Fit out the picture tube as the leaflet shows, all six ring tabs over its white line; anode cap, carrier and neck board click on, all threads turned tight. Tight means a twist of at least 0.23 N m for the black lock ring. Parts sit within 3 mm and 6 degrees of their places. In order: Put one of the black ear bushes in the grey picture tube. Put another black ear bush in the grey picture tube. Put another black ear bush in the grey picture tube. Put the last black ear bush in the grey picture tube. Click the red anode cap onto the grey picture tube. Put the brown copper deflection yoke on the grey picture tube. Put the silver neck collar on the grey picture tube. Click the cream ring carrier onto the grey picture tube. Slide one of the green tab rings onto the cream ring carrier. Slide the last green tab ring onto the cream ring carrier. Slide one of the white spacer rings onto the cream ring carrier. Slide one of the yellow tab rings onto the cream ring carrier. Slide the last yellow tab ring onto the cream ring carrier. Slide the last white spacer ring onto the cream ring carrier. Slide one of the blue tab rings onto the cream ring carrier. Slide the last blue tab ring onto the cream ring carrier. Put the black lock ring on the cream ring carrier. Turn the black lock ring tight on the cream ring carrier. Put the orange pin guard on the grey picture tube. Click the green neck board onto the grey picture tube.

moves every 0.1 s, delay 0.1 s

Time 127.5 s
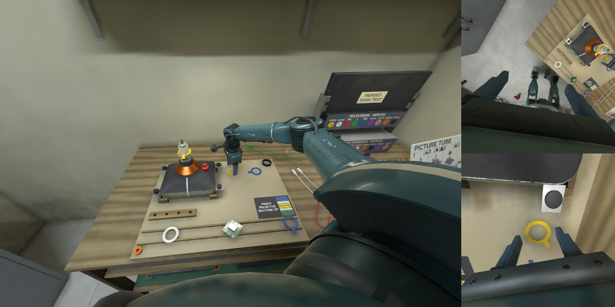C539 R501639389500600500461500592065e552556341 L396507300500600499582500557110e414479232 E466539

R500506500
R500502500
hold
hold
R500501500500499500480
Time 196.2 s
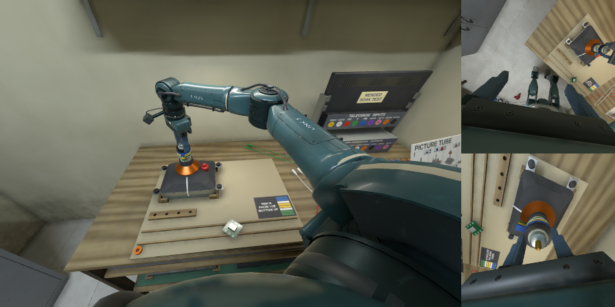C539 R453590371500600500436500577047e521536340 L396507300500600499582500557110e414479232 E466539

R500500500500538500500e498497500
R500500500500546501500
R500500500500549501500
R500500500500550500500
R500500500500550500500
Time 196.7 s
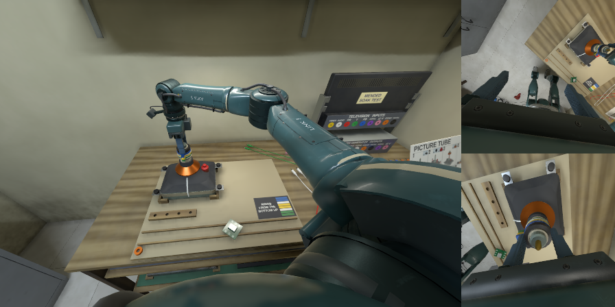C539 R453591371500600500497500600047e521536340 L396508300500600499582500557110e414479232 E466539

R500500500500550501500
R500500500500550501500
R500500500500549501500
R500500501500543500500
R500501501500535500500e499496499
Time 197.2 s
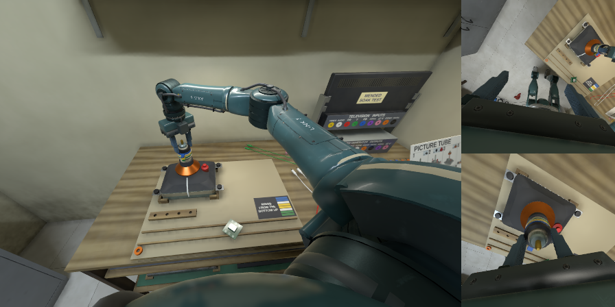C539 R453591371500600500576500565047e521536340 L396508300500600499582500557110e414479232 E466539

R500503501500526500500
R500506501500519500500
R500508501500516500500
R500511501500515500500
R500513501500515500500
